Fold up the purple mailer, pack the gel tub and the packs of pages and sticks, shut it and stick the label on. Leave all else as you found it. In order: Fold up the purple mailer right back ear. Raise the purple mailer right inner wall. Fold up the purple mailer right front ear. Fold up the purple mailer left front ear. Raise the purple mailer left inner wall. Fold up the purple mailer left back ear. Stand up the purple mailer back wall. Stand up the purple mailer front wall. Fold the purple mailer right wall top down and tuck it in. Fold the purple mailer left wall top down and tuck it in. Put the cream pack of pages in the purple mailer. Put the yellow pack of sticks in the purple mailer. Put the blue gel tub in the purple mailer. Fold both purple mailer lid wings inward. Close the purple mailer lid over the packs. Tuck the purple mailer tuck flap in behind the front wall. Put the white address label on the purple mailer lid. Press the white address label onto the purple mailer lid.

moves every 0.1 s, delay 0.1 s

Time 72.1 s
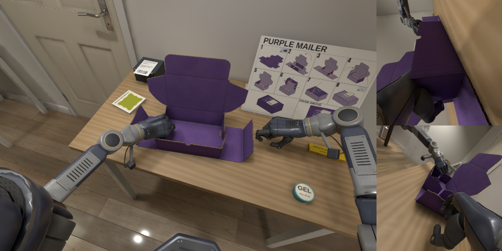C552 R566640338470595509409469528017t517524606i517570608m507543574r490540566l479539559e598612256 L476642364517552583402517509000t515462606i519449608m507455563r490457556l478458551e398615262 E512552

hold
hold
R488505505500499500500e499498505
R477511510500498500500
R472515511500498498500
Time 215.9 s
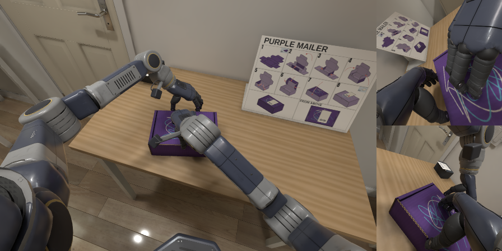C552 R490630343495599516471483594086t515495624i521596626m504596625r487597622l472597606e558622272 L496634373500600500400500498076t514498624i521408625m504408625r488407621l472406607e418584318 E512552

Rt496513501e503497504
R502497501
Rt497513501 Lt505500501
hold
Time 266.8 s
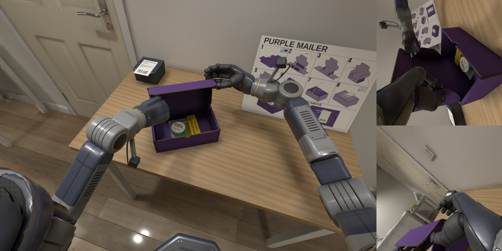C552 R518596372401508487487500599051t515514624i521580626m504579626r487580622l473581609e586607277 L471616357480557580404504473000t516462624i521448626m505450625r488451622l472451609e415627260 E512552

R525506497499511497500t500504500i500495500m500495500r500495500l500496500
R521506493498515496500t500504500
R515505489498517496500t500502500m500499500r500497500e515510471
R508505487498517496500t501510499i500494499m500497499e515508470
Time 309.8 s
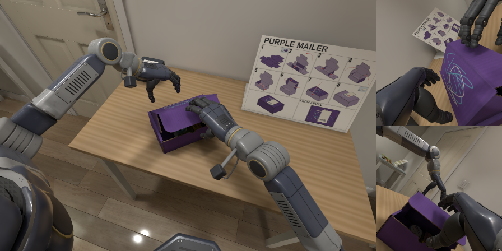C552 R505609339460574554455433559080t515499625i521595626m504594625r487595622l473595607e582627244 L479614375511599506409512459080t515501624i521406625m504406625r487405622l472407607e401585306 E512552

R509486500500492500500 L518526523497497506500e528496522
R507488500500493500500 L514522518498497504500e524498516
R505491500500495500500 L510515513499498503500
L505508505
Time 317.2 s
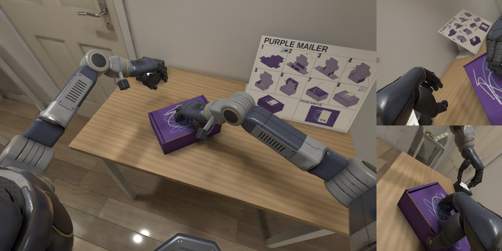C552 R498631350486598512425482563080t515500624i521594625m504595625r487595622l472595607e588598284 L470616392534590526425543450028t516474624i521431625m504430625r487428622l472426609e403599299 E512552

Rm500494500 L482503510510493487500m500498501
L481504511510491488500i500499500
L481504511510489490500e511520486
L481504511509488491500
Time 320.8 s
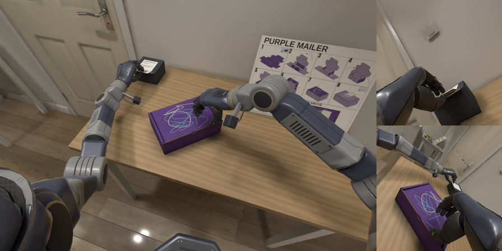C552 R518616348483598513423479561031t515523624i521569626m504569625r487571622l472570609e601593275 L444627428528553580483585450002t515462625i521447626m504445626r487444622l472444610e430617298 E512552

R554499500503496504500t500509500i500494500m500495500r500494500l500495500e518510469 L497476486t500495500m500505500r500505500
R553500500502497503500t500499500i500499500m500499500r500495499l500497500e513510472 L496471485t500497499i500503499m500501499
R553499500502497503500t500503499i500496499m500497499e510508476 L497467485t500492497i499505498m500502499
R553499500502496504500t500502500i500498500m500497500r500498500e508506480 L504465482t501488495i499507497m500503498
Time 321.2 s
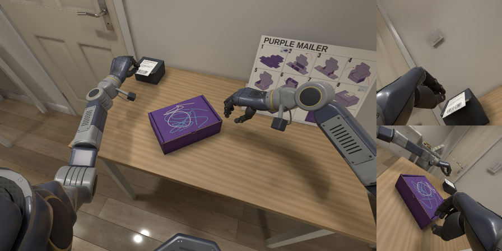C552 R541616349477596516422471556019t515528624i521562625m504563625r487562621l472564609e607598262 L443615422527553580483585450000t515459624i521449626m504448625r487449622l472447610e422619292 E512552

R554500501502496504500t500503500i500498500m500499500l500499500e506503484 L513467479t501495499i500503499m500501500
R554499501503496503500t500508498i500496499m500499499e505501489 L526479473t501497499e474495483
R552499500503497503500t500501500i500499500m500499500e504499493 L536490469501500500500e471491484
R542499500502497503500t500504499i500498499m500498500e503497497 L535496472
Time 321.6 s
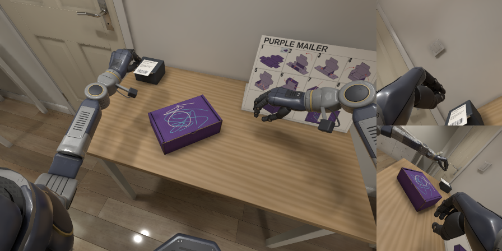C552 R564615349470593519421464550010t515535623i521558625m504560625r487562622l473563609e610599256 L452606411527552581483585451000t515458624i522449626m504449625r487449622l472447610e410616285 E512552

R532499500501498502500t500498501i500503500m500500501e503495501 L528498478
R527500500501498501500e502495502 L523501481
R526500500501498501500i500502501e502495503 L525501480500501500500
R526499500501498502500e502494504 L533499473
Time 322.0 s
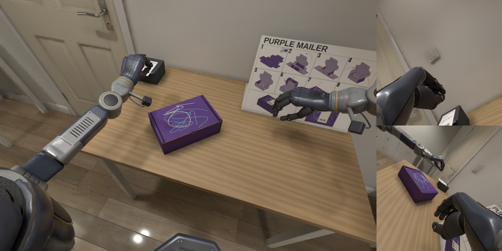C552 R577615349466592520420461546013t515533624i521561625m504560626r487562622l473563609e611597256 L464605402527552581483586451000t515458624i522449626m504449625r487449622l472447610e398606285 E512552

R523499499501499502500e502494504 L539499468500501500500
R512499499 L541499466
L542499466
L542499466501500499500
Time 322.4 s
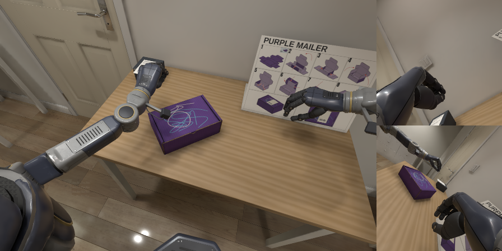C552 R583615349464591520421459545013t515533624i521561625m504560626r487562622l473563609e611596257 L481605388528552581483586451000t515458624i522449626m504449625r487449622l472447610e398605287 E512552

L542499466
L542498466501501500500
L542498466
L541498466
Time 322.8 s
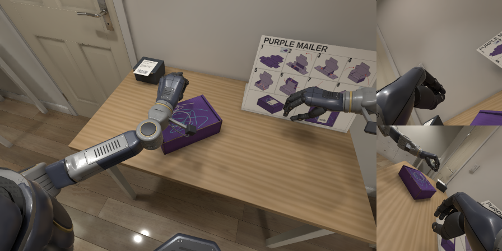C552 R583615349464591520421459545013t515533624i521561625m504560626r487562622l473563609e611595257 L500605373529550581483586452000t515458624i522449626m504449625r487449622l472447610e407611290 E512552

L538499468
L530499475
L519499483
L508499491
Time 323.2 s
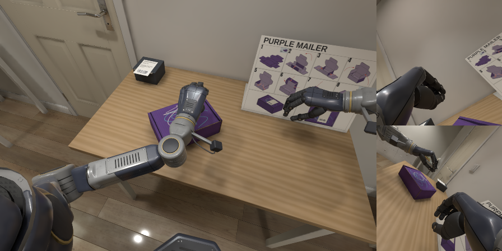C552 R583615349464591520421459545013t515533624i521561625m504560626r487562622l473563609e611595257 L512604362529551581483586452000t515458624i522449626m504449625r487449622l472447610e415616292 E512552

hold
hold
hold
hold
hold
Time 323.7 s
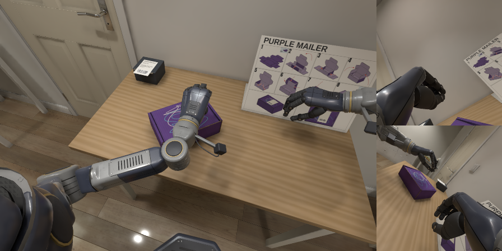C552 R583615349464591520421459545013t515533624i521561625m504560626r487562622l473563609e611595257 L513604361529550581483586452000t515458624i522449626m504449625r487449622l472447610e417617292 E512552

L499500500
hold
L499499500501500500500
L499499499
hold
L495500501t501497499i499503499
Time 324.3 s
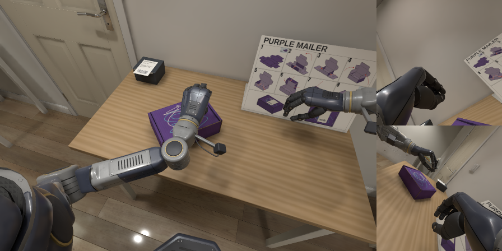C552 R583615349464591520421459545013t515533624i521561625m504560626r487562622l473563609e611596257 L513604361529550582483587453000t515458624i522449626m504449625r487449622l472447610e417617292 E512552

L484500508t501503500i500496500m500494500r500494500l499494500
L471501515t500512501i500488501m500487501r500489500l500491500
L462502520499500500500t500516500i501483500m500485500r500485500l501487500e470486491
L456502523t500513500i500486499m500488500r500491500l500489500e469483490
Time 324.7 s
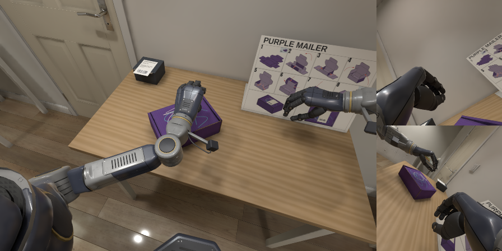C552 R583615349464591520421459545013t515533624i521561625m504560626r487562622l473563609e611596257 L507605365529550582483587453003t515462624i521444626m504443625r487443622l472442610e412615290 E512552

L455502524m500493500r500492500l500492500
L455502525t500503500l500495500
L455502525499500500500
L455502524
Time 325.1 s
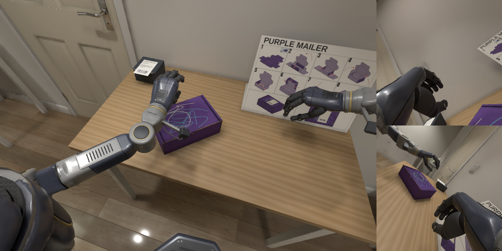C552 R583615349464591520421459545013t515533624i521561625m504560626r487562622l473563609e611595257 L486606378529551581483586452029t515475624i521431625m504431625r487431622l473429610e397607283 E512552

L455502524
L456503524
L456502524
L458501523
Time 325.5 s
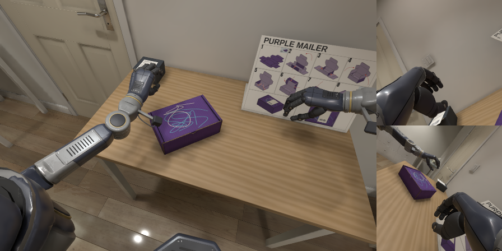C552 R583615349464591520421459545013t515533624i521561625m504560626r487562622l473563609e611595257 L469607388529551581483586452030t515476624i521430625m504431625r487430622l473429610e394606278 E512552

L466501518
L474503513499499500500e503503500
L477503512e478471513
L473502515e468452521
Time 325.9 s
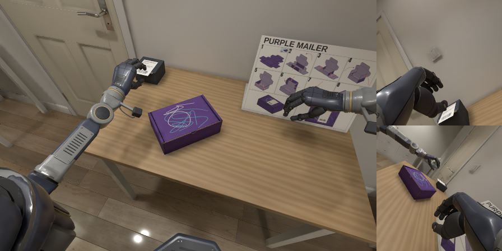C552 R583615349464591520421459545013t515533624i521561625m504560626r487562622l473563609e611595257 L452609397528552580483585451030t515476624i521430625m504431625r487430622l473429610e394606276 E512552

L466506521499500500500e473445526
L467512526
L479522529
L493532529
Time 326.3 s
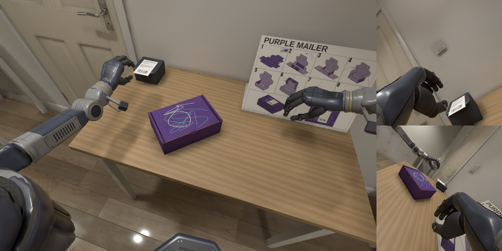C552 R583615349465591520421459545013t515533624i521561625m504560626r487562622l473563609e611595257 L441612406528553580482585450030t515476624i521430625m504431625r487430622l473429610e387590285 E512552

L503537527
L507534522
L506526515
L504516509e517504516
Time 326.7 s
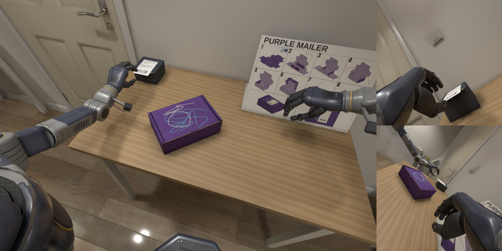C552 R583615349465591520421459545013t515533624i521561625m504560626r487562622l473563609e611595256 L440628419528553580482585450030t515476624i521430625m504431625r487430622l473429610e398591300 E512552

L502507503
hold
hold
hold
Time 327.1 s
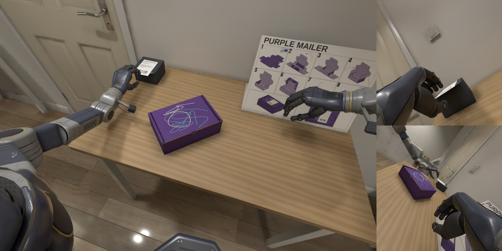C552 R583615349465591520421459545013t515533624i521561625m504560626r487562622l473563609e611596256 L441631420528553580483585450030t515476624i521430625m504431625r487430622l473429610e400591302 E512552

L501501509500501500500t500496500i500504500m500504500r500504500l500503500
L503503518500502500500
R500500500 L505502519t500499500i500499500m500501500
L505500516t500495499i500501500m500501500
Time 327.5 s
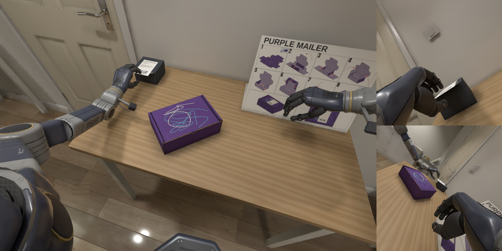C552 R583615349465591520421459545013t515533624i521561625m504560626r487562622l473563609e611596257 L442632425529553580482585450024t515473624i521433625m504434625r487433622l473431610e404590307 E512552

L505499514t500499500
L505499512t500496500
L503499506t501492498i499504499m500503499
Lt500502500i500501500m500501500
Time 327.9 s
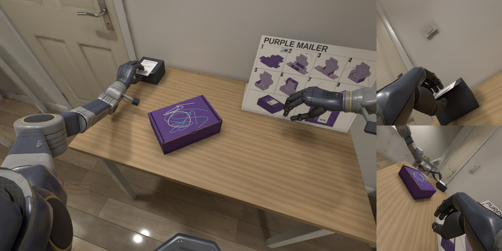C552 R583615349465591520421459545013t515533624i521561625m504560626r487562622l473563609e611595257 L444632431530553579482585450021t515470624i521434625m504434625r487434622l473431610e413590313 E512552

Lt500504501m500499501
Lm500499501
Lm500499500
hold
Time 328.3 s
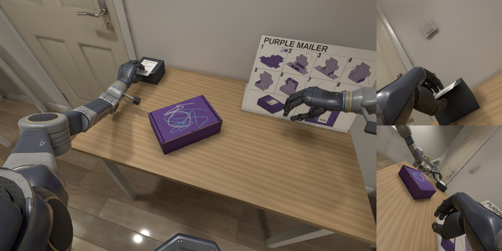C552 R583615349464591520421459545013t515533624i521561625m504560626r487562622l473563609e611595256 L444632432530553579482585450022t515472625i521435625m504435625r487434622l473431610e414590313 E512552

hold
L501499498
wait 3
Lt500494500i500504500m500505500r500505500l500506500
hold
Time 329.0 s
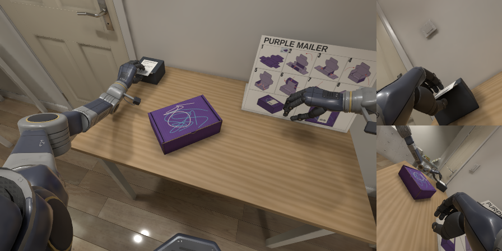C552 R583615349464591520421459545013t515533624i521561625m504560626r487562622l473563609e611595257 L445633432529553579482585450021t515471625i521435625m504435625r487434622l473432610e413590313 E512552

Lt500494500i500504500m500505500r500506500l500506499
Lt500495500i500504500m500505500r500506500l500506499
Lt500495500i500504500m500505500r500506500l500505500
Lt500495500i500504500m500506500r500506500l500504500
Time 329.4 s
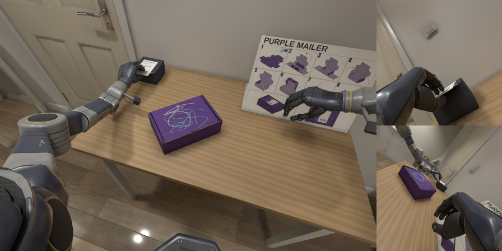C552 R583615349464591520421459545013t515533624i521561625m504560626r487562622l473563609e611595257 L445633432530553579482585450006t515463625i521442625m504443626r487443622l473441609e413590313 E512552

Lt500495500i500504500m500506500r500506500l500505500
Lt500494499i500505500m500501499l500505500
Lt500497499i500505500r500501499
Lt500492498i499502499m500504498r501503499l500503500
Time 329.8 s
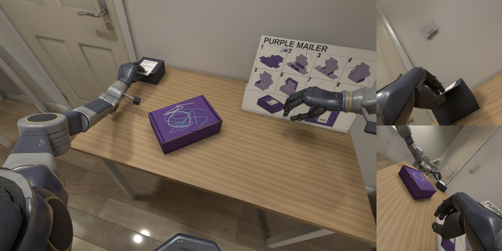C552 R583615349464591520421459545013t515533624i521561625m504560626r487562622l473563609e611596257 L444632432530553580482585451002t515461625i522445626m504444626r487447622l473447609e413590313 E512552

L500501499t501487495i499504497m500506498r501504498
Lt501483493i499507496m501506498
Lt502485495m501507498
Lt501487495
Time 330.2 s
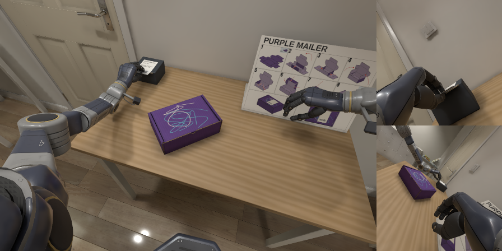C552 R583615350464591520421459545013t515533624i521561625m504560626r487562622l473563609e611596257 L444632432530552580482585451000t515458624i521445625m504445626r487447622l473449609e413590313 E512552

hold
Lm500507497
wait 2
L499498497
L498494494
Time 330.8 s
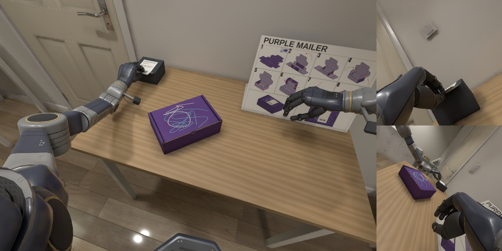C552 R583615350464591520421459545013t515533624i521561625m504560626r487562622l473563609e611595257 L444632432529552580482585451000t515458624i521445625m503445626r487447622l473449609e413590313 E512552

L497489491
L496484487500500500500
L495480486e480489490
L495479487
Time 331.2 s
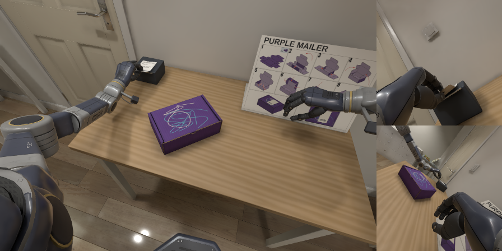C552 R583615349465591520421459545013t515533624i521561625m504560626r487562622l473563609e611595256 L443627428529553580482585451000t515457623i521445625m504447625r488450621l473449609e404587308 E512552

L496476487
L497471486
L499466485500501500500
L504463484501501499500
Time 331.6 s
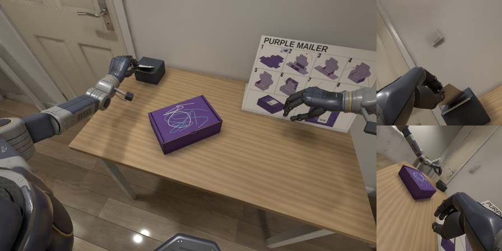C552 R583615349464591520421459545013t515533624i521561625m504560626r487562622l473563609e611596256 L441616423529553580481585450000t515457624i521445625m504447625r488451621l473449609e394583301 E512552

L518474478502502499500t501489496i500508497m501504498e489504484
L532487472503504498500e495517483
L539495469504504498500e502529483
L540498469504504498500e506532484
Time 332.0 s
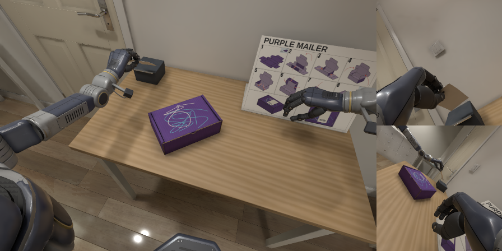C552 R583615349465591520421459545013t515533624i521561625m504560626r487562622l473563609e611596257 L449606414533551580481586453000t515457624i521446625m504447626r488451621l473449609e391586295 E512552

L540499468504504498500e510532485
L540499468504504498500e512530486
L540498469504504498500e514528488
L540499469504504498500e516526489
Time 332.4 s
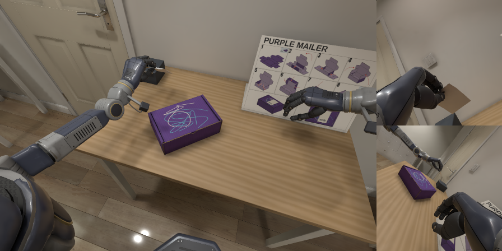C552 R583615349464591520421459545013t515533624i521561625m504560626r487562622l473563609e611595257 L467606400538545581481589459000t515457624i522446625m504447626r488451621l473449609e395601287 E512552

L540499469504504498500e517524489
L540499469504504498500e518522490
L540499469504504498500e518520492
L540499469504504498500e518518493
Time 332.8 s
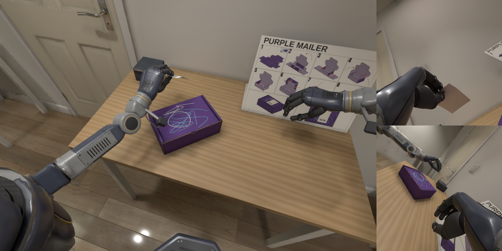C552 R583615350464591520421459545013t515533624i521561625m504560626r487562622l473563609e611595257 L484605387544539581482592466000t515457624i522446625m504447626r488451621l473449609e402612281 E512552

L540499469504504498500e518516494
L538499470504503498500e518513496
L530499476503503499500
L520499483502503499500
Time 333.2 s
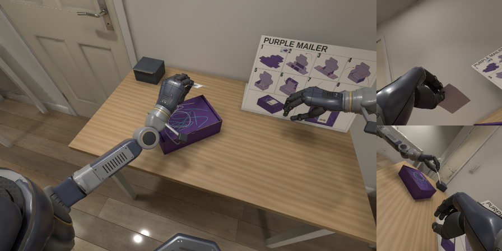C552 R583615350464591520421459545013t515533624i521561625m504560626r487562622l473563609e611595257 L503605372550532581483595473000t515457624i522446625m504447626r488451621l473449609e412621277 E512552

L510500491
hold
hold
hold
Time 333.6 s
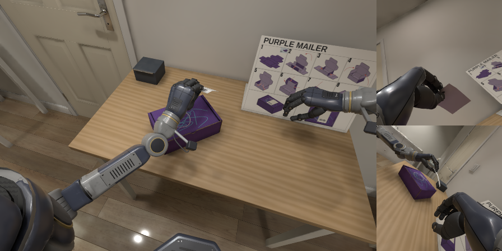C552 R583615350464591520421459545013t515533624i521561625m504560626r487562622l473563609e611596257 L507605369551531580483595474000t515457624i522446625m504447626r488451621l473449609e413622277 E512552

L499499499
hold
R499499499 B500499503
B498497513
B496493527
B495489540
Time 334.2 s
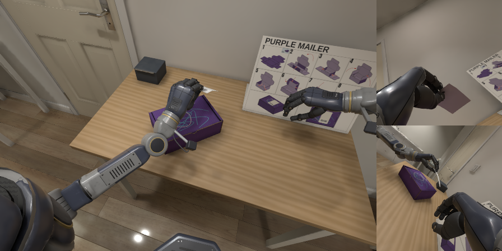C552 R583615349464591520421459545013t515533624i521561625m504560626r487562622l473563609e611596257 L507605369551531580483595474000t515457624i522446625m504447626r488451621l473449609e413622277 E512552

B494486551
B493484561
Lt502490496 B492482568
B491480572
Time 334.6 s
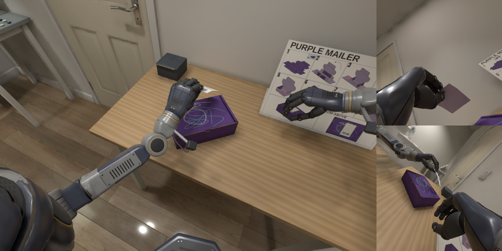C552 R583615350464591520421459545013t515533624i521561625m504560626r487562622l473563609e611596259 L507605369551531580483595474000t515457624i522446625m504447626r488451621l473449609e412622274 E512552

B491480573
B492481571
B493482567
B493484559
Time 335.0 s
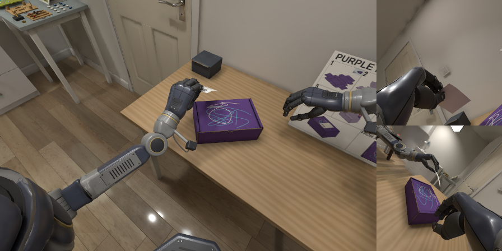C552 R583615350464591520421459545013t515533624i521561625m504560626r487562622l473563609e611596260 L507605369551531580483595474000t516457624i522446625m504447625r488451621l473449609e412622275 E512552

B494487549
B495490538
B497494525
B499498511
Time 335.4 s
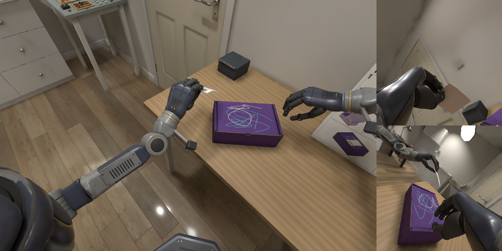C552 R583615350464591520421459545013t515533624i521561625m504560626r487562622l473563609e611595258 L507605369551531580483595474000t516457624i522446625m504447625r488451621l473449609e412622277 E512552

hold
hold
hold
hold
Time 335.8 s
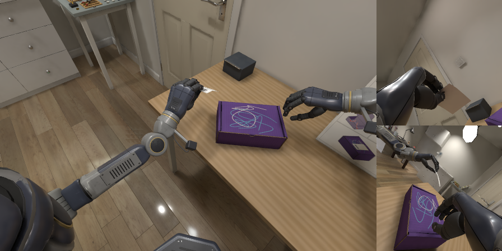C552 R583615350465591520421459545013t515533624i521561625m504560626r487562622l473563609e611595257 L507605369551531580483595474000t516457624i522446625m504447625r488451621l473449609e413622277 E512552

L516498495498496500500
L532498491497492501500e553528483
L541499488496491502500e549519496
L542500488495490502500e536506515
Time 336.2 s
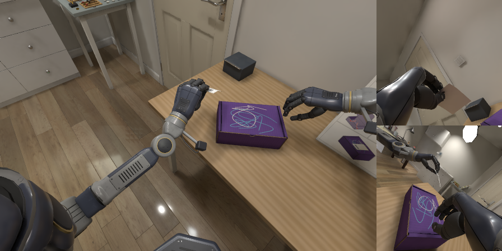C552 R583615350465591520421459545013t515533624i521561625m504560626r487562622l473563609e611596257 L514604368547533582484594471000t516457624i522446625m504447625r488451621l473449609e424628273 E512552

L541501488495489502500e531497530
L541500489495489502500e533491539
L543499488495489502500e540487540
L546498487495489502500e550483538
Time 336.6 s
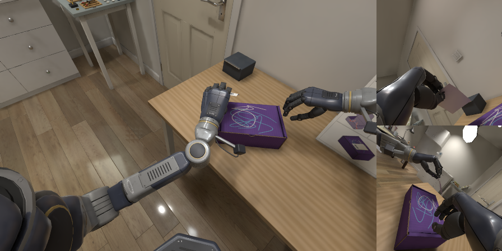C552 R583615350465591520421459545013t515533624i521561625m504560626r487562622l473563609e611596257 L532605364532541585487591461000t516457624i522446625m504447625r488451621l473449609e439628284 E512552

L549498486494489501500e559479532
L550500486494489501500e565476522
L549503487494488502500e567473512
L535510492496492502500e549480502
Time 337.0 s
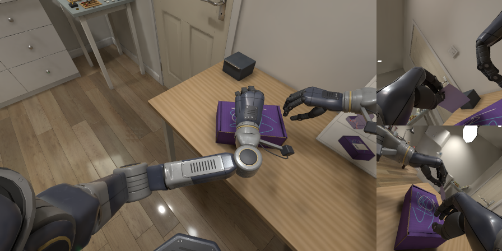C552 R583615350464591520421459545013t515533624i521561625m504560626r487562622l473563609e611596257 L554606358514550585493586450000t516457624i522446625m504447625r488451621l473449609e471616298 E512552

L516518498498497501500e521492497
L502521500e505500497
L498517496500500499500
L498514492t501490497i499508497
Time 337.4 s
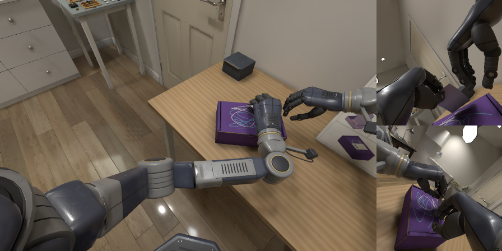C552 R583615350464591520421459545013t515533624i521561625m504560626r487562622l473563609e610596257 L561613357508553584495585447000t516457624i522446625m504447625r488451621l473449609e476614297 E512552

R499499499 L499514490
R490502506 L499514490
R477505515501500501500 L498515491
R468508522501499502500 L498515492
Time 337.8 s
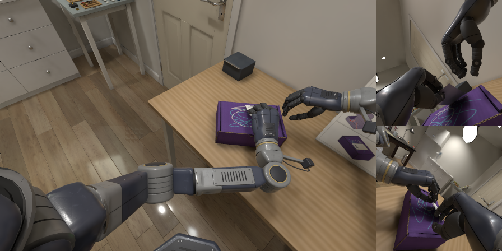C552 R581616351464591520421459545013t515533624i521561625m504560626r487562622l473563609e610596258 L561619353508553585495585447000t516457624i521446625m504447625r488451621l473449609e476617294 E512552

R465509525502500503500 L498514492
R465509525502500503500e486502520 L498512492
R466509523502500502500 L499511493
R474511517 L499507496
